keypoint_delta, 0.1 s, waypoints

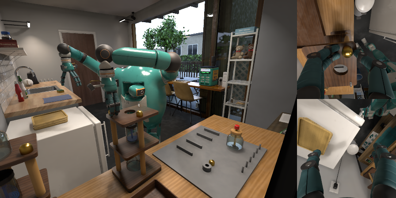R -557 158 1002, -1 100 0, 95 1 -31, 126, tips 0 -75 146, 12 74 147, -12 74 147. L -169 216 583, 0 100 0, -53 0 85, 33, tips 0 26 146, 12 -25 147, -12 -24 146. Base. Camera 1315, -1 28 96, 100 5 0

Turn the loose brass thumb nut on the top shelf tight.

R500499500 L499500501472499458531499540t500500500i500500500m500500500 B500500500
